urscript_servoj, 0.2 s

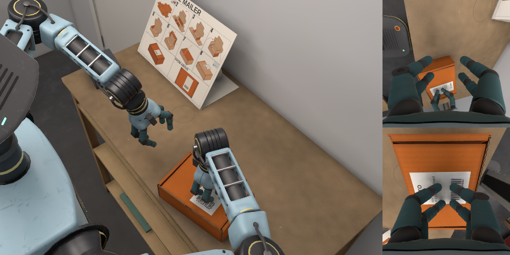R joints 68 28 -85 98 -110 87 56, 443 -62 94, 1 0 -100, -97 -24 -1, 13, tips 19 -15 132, 19 14 131, -19 14 131, -19 -9 130. L joints 101 54 -111 132 -111 69 87, 418 145 174, 31 -7 -95, 95 9 31, 49, tips 19 33 131, 19 -33 131, -19 -33 131, -19 33 131. Torso joints 802. Base. Camera 83 -454 1018, 39 50 -77, 79 -61 0
servoj([1.1910, 0.4828, -1.4811, 1.7091, -1.9234, 1.5235, 0.9794]) # right
rq_move(225) # right
set_thumb([0.019, -0.015, 0.132]) # right
set_index([0.019, 0.014, 0.131]) # right
set_middle([-0.019, 0.014, 0.131]) # right
set_ring([-0.019, -0.009, 0.130]) # right
servoj([1.7687, 0.9382, -1.9432, 2.3002, -1.9433, 1.2100, 1.5228]) # left
rq_move(142) # left
set_thumb([0.019, 0.033, 0.131]) # left
set_index([0.019, -0.033, 0.131]) # left
set_middle([-0.019, -0.033, 0.131]) # left
set_ring([-0.019, 0.033, 0.131]) # left
set_torso([0.802])
set_base([0.000, 0.000, 0.0000])

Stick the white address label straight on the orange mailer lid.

servoj([1.1702, 0.5228, -1.4938, 1.7925, -1.9388, 1.5229, 1.0242]) # right
rq_move(227) # right
set_thumb([0.019, -0.014, 0.131]) # right
set_ring([-0.019, -0.014, 0.131]) # right
servoj([1.7681, 0.9373, -1.9438, 2.2991, -1.9440, 1.2100, 1.5227]) # left
